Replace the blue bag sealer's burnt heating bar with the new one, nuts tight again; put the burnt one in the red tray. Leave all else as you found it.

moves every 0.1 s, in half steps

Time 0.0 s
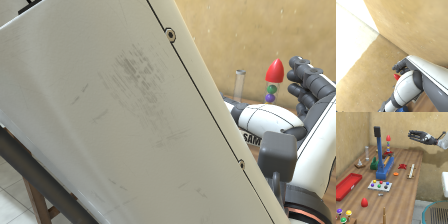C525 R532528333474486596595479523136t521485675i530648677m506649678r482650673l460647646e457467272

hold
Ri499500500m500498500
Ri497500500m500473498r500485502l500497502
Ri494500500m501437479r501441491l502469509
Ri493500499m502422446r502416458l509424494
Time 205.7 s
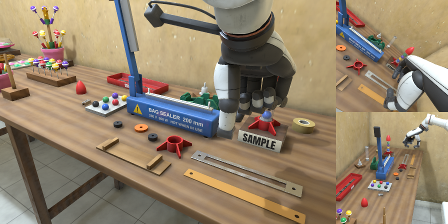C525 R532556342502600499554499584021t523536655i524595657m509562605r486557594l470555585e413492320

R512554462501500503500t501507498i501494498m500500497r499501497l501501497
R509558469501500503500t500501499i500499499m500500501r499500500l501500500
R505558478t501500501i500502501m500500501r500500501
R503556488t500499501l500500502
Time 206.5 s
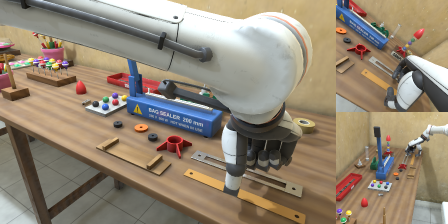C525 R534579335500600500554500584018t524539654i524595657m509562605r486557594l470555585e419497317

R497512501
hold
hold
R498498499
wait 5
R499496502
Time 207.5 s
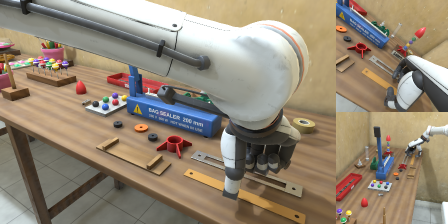C525 R534580335500600500554500584018t524539654i524595657m509562605r486557594l470555585e419497317

hold
hold
hold
R497514501
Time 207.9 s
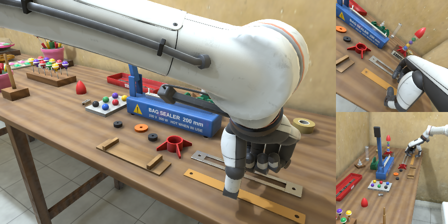C525 R534580336500600500554500584018t524539654i524595657m509562605r486557594l470555585e420497317

R497528501500502500500
R499534502
R499530502
R497518501
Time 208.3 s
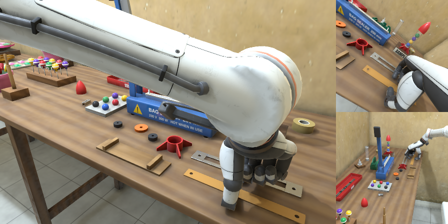C525 R534587336500600500555500583018t524539654i524594656m509562605r486557594l470556585e421498317

hold
hold
Rt500506500i500495500
hold
hold
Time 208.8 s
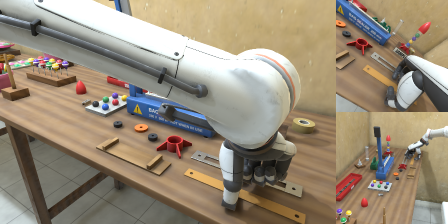C525 R534587336500600500555500583012t524543655i524591656m509562605r486557594l470556585e421498317

Ri500496500
Ri500496500
R498500499t500501500i500496501
Rt500502500i500496501
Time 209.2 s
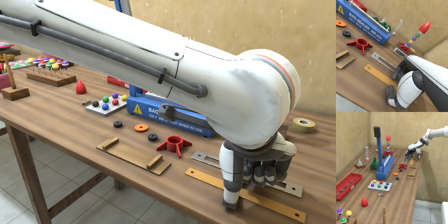C525 R534587336500600500555500583008t524545654i525587656m509562605r486557594l470556585e421498317

Rt500503500i500496501
Rt500499500i500499500
Rt500502499i500498499m500500499r500500499l500500499
Rt501505497i501495497m500500495r500500496l501500496
Rt501507497i501493497
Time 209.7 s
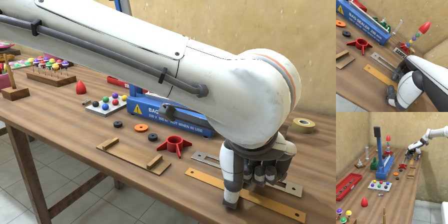C525 R534587336500600500555500583007t524546655i525586656m509562602r486557592l470556583e421498317

Rm500500495r500500496l501501496
Rt501508497m500500496r500500496l501501496
Rm500500496r500500496
Rm500500496r500501496l501501497
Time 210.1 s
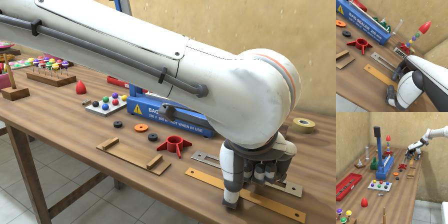C525 R534587336500600500555500583007t524546655i525586656m509562597r486557587l470557578e421498317

Rm500500496r499501496l500501497
Rl502498499
Rl502498499
Rr500500499
Rl502499501
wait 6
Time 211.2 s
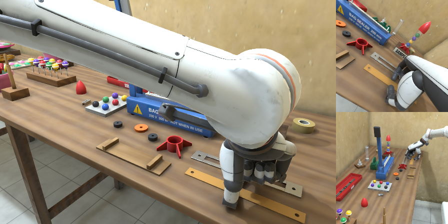C525 R534587336500600500555500583007t524546655i525586656m509562594r486557584l471555577e421498317

R498484499
R497464501
R496436505
R494420508
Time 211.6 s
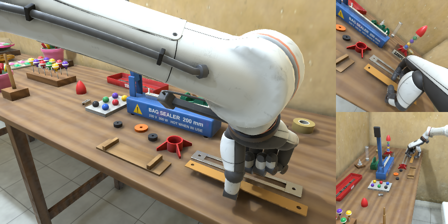C525 R534580336500600500555500583007t525546655i525586657m509562594r486557584l471555577e419496317

R490408522
R486406537
R479416557
R472432573
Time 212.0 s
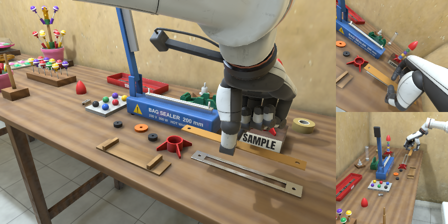C525 R531561344500600500555500583007t525546655i525586657m509562594r486557584l471555577e414493320

R467452586
R463468593
R464484598
R462494601
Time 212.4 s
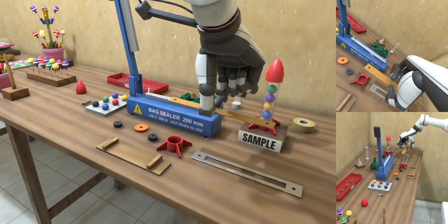C525 R524554364500600500555500583007t525546655i525586657m509562594r486557584l471555577e407489326

R461498599
R462498597503498499500
R461498599
R461498599
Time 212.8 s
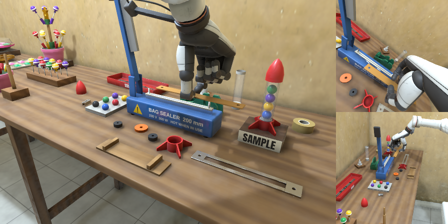C525 R516554386500600500555500584007t525546655i525586657m509562594r486557584l471555577e402487331

R462498597
R463498595
R466506588
R474514569
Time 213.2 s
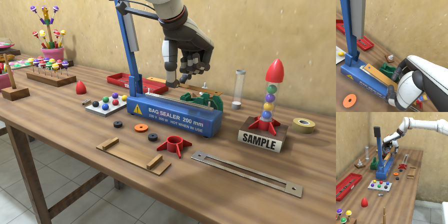C525 R508554406500600500555500584007t525546655i525586657m509562594r486557584l471555577e399487336

R484526541
R492528514
R498518499
hold
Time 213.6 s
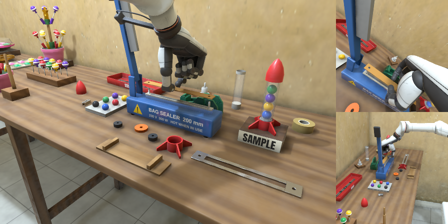C525 R506560412500600500554500584007t525546655i525586657m509562594r486557584l471555577e399487338

hold
hold
hold
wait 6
R499506497499498497500
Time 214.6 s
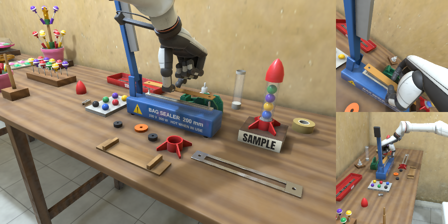C525 R507560412500600500554499584007t525546655i525586657m509562594r486557584l471555577e399487338

R497514497499496497500
R496512498
hold
hold
